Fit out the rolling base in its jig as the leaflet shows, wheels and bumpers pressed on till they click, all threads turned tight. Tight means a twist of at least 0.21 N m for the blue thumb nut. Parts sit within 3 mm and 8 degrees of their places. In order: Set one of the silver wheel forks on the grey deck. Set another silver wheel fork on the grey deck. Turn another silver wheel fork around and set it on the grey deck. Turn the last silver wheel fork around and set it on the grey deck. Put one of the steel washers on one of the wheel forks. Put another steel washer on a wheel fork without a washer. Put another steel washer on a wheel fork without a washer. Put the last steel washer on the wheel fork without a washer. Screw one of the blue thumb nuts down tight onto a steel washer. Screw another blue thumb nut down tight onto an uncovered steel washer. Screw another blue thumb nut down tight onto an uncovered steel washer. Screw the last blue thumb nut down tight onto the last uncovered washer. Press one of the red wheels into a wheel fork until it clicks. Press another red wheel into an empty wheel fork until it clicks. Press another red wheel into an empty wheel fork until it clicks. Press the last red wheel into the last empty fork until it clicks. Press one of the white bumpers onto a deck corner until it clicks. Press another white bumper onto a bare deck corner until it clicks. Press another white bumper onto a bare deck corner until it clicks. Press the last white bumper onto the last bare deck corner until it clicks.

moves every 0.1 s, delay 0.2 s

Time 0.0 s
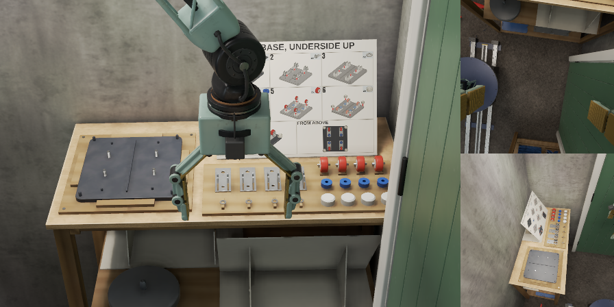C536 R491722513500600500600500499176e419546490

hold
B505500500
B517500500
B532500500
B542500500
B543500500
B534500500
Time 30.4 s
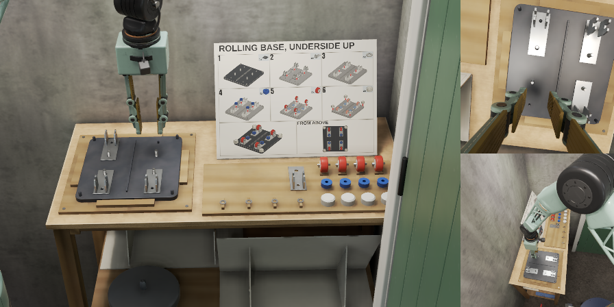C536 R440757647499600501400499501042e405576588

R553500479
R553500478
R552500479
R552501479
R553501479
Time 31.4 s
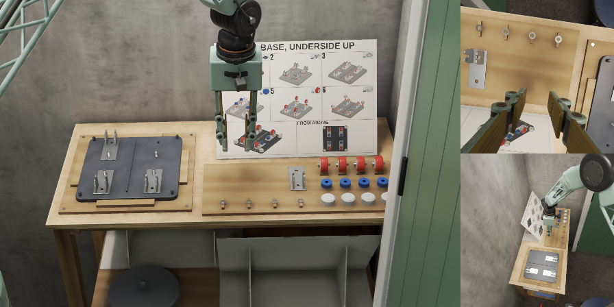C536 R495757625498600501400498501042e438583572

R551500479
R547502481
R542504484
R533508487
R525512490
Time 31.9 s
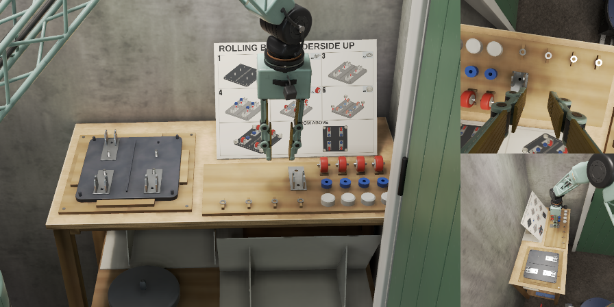C536 R521757615498600500400498501042e452591564

R514514495
R505515498
R501509500
R500503500
hold
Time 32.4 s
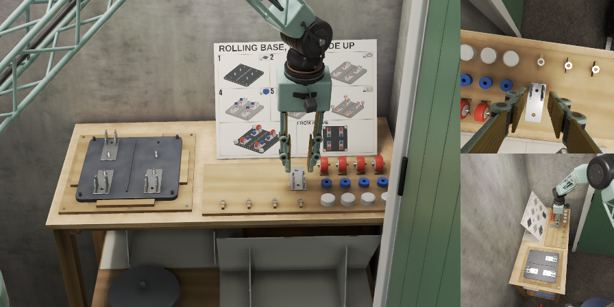C536 R530764612499600500400499501042e460598563

hold
R499508500
R499516500
R500521500
R500518500500499500500
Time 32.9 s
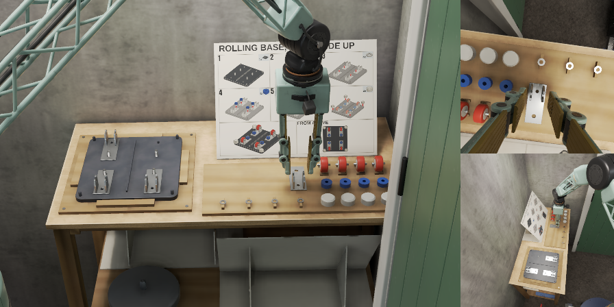C536 R530766612500600500400500501042e460598563

R500514500
R500511500
hold
hold
hold
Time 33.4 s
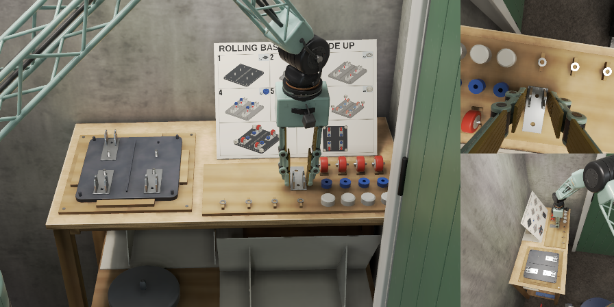C536 R530774612500600500400500500042e463604565

R500500500500500500476
hold
hold
hold
hold
hold
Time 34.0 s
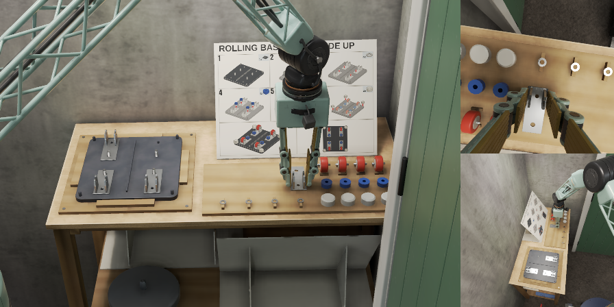C536 R530774612500600500400500500037e463604565

hold
hold
R500490500
R500479500500498500500
R498471500500489500500
R496471502500480500500
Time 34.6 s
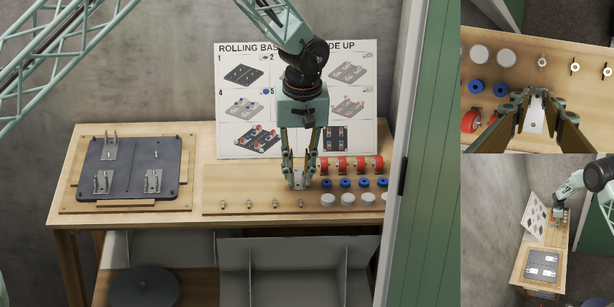C536 R530773612500600500400500500028e463603565

R488472506499473500500
R480474512499469500500
R470484517499465501500
R463495521499463501500
R459501523500463501500
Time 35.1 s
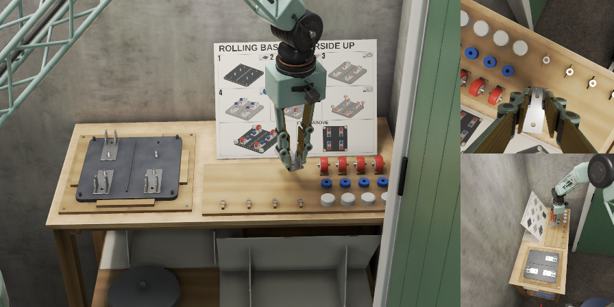C536 R525758614501600500407501463028e455593563

R458500522500463501500
R458499522500462501500
R459499523500462501500
R459500522500463502500
R459500522500463502500
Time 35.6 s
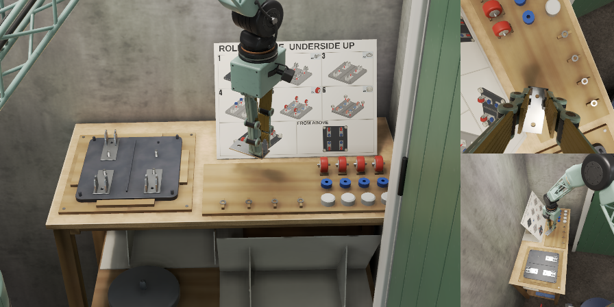C536 R504757625502600500451501413028e443587571

R459500523500462502500
R459499523500462501500
R459500522500463501500
R459500522500463501500
R458500522500462502500
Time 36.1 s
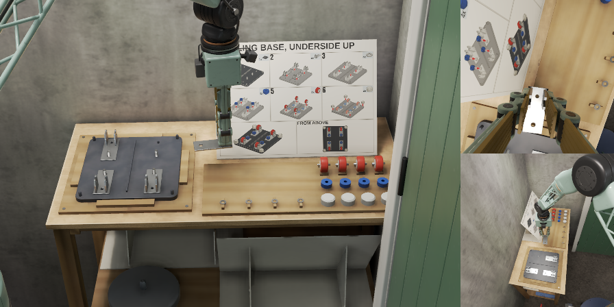C536 R483757636501600499518499402028e430583579

R459499522500462502500
R460499522501464502500
R462500521500465501500
R464500519500468501500
R467501518500470501500
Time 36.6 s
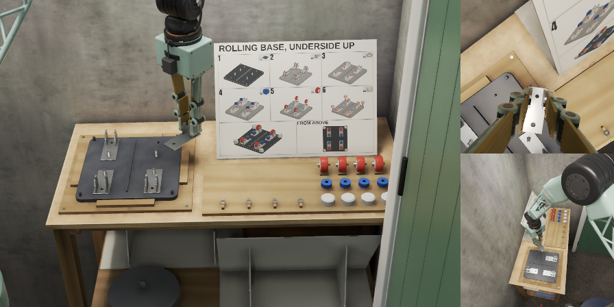C536 R463757646501600499572499431028e418581586

R472502516501474502500
R475504514501477502500
R480507511501480501500
R485510508500483501500
R493513504500490501500
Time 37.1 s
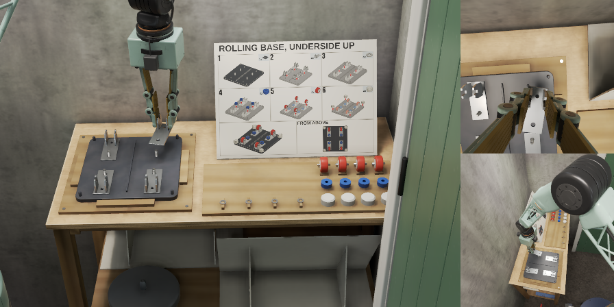C536 R444758656501600500599499483028e408581592

R498514501
R500509500
R500503500501500500500
hold
hold
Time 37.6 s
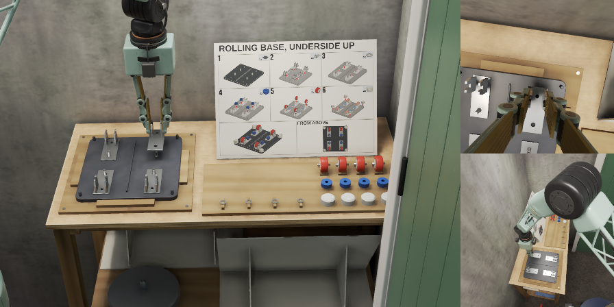C536 R441764658500600499600500499028e408585596

R500502500
R500505501
R500508501
R500508500
R500507500
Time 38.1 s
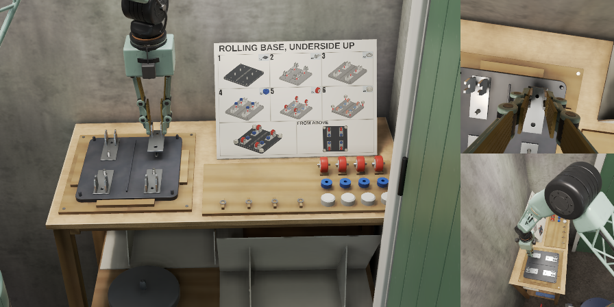C536 R440765658500600500600500499028e408585596

R500507500
R500508500
R500508500
R500507500
R500505500
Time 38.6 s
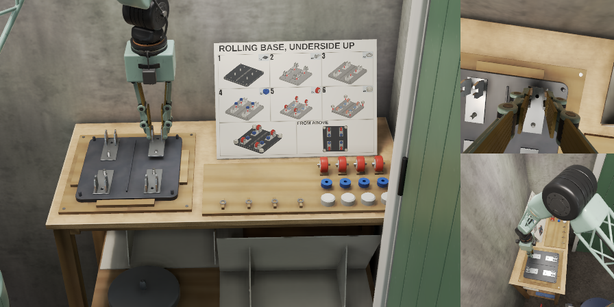C536 R441768659500600500600500499028e409588598

hold
hold
R500501500500500500514
R500500500
hold
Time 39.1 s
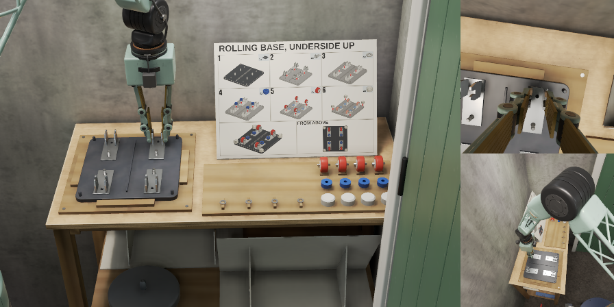C536 R441771659500600500600500499028e409589599

hold
hold
hold
hold
R500485500
R501472497
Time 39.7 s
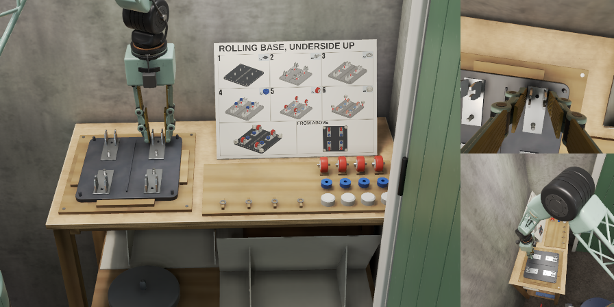C536 R441771659500600500600500499042e409589599

R510469483
R521480468500500500484
R528491458
R530496455
R530500454
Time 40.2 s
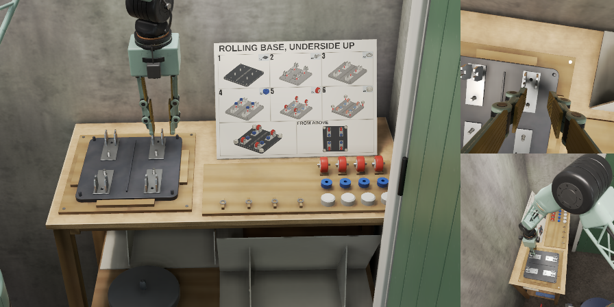C536 R446760650501600501600499499035e409581591

R531500452
R530499453
R531500454498500500500
R530501454
R530500454
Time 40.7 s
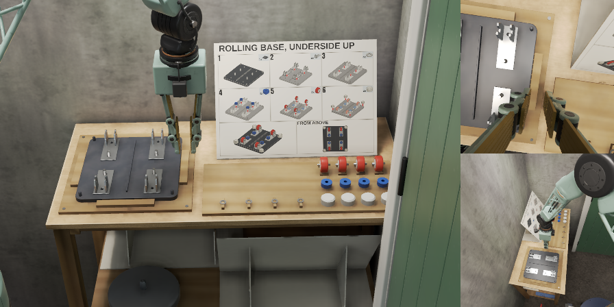C536 R462759626500600502600500500026e421576577

R530500454
R529501456
R526506461
R521511467
R514518479
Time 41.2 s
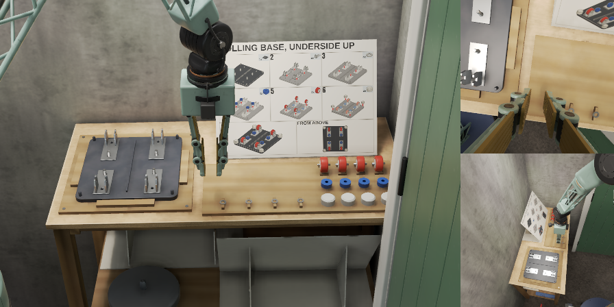C536 R478760603499600501600501499026e433574563

R507524490
R502524497
R500518499
R500509500
hold
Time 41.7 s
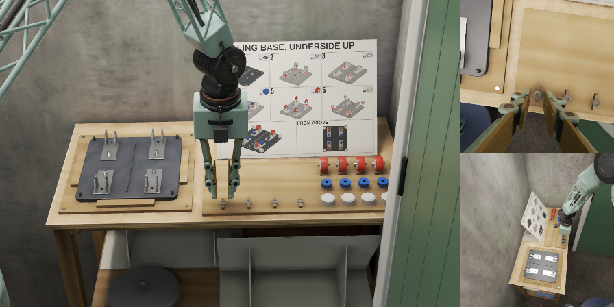C536 R483770595499600500600501499026e442579561

hold
hold
R500507501
R500512501
R500513501
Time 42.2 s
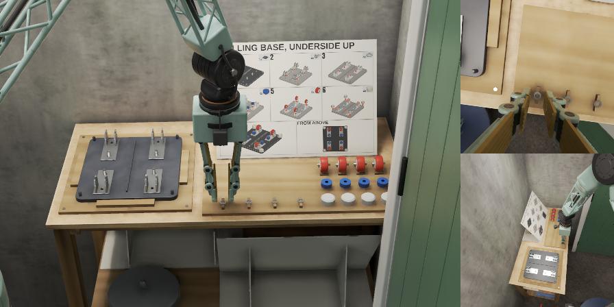C536 R483771595500600500600500499026e443581562

R500509500
hold
hold
hold
R500500500500500500486
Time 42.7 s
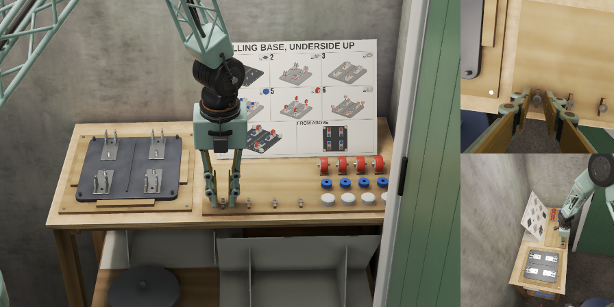C536 R483776595500600500600500499026e445584565

hold
hold
hold
hold
hold
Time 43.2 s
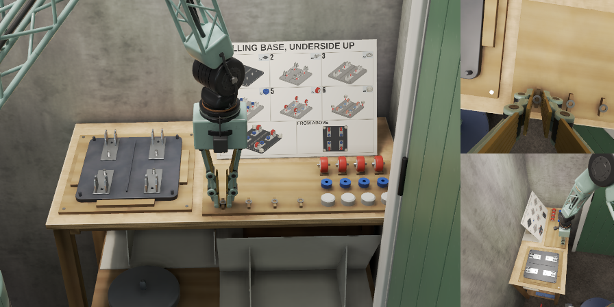C536 R483776595500600500600500499015e445584565

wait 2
R499488500
R498475500
R491462503
R483461508
R467472514
R454489520
